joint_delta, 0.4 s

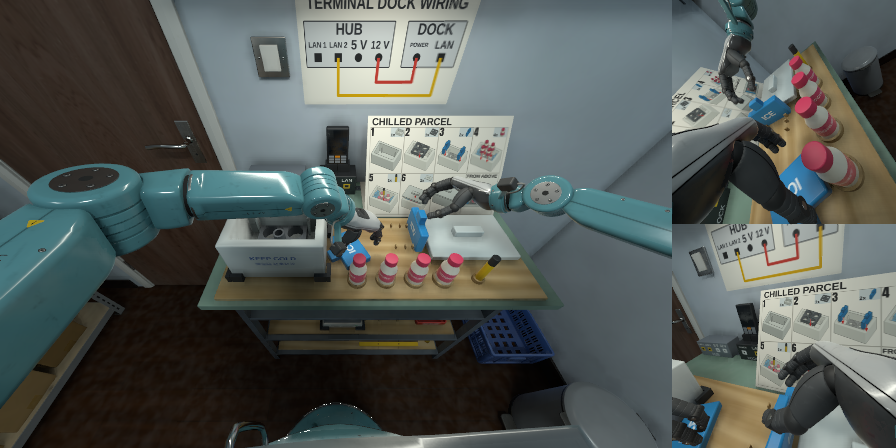R joints 77 69 -85 96 114 -23 24, 552 -260 140, 3 75 -66, 100 -5 0, 46, tips 15 17 124, 21 78 125, 4 77 125. L joints 91 11 -99 89 -110 49 -163, 480 -76 81, 6 9 -99, -40 92 6, 88, tips 15 5 124, 21 -98 126, 4 -98 125. Torso joints 318. Base. Head -3 47. Camera 144 -4 524, 68 -4 -73, -5 -100 0

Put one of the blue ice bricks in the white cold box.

R500500500499501500499501t500500500i500500500m500500500 L487494491488488493500499t500499500i500501500m500500500 B500500500 E500500
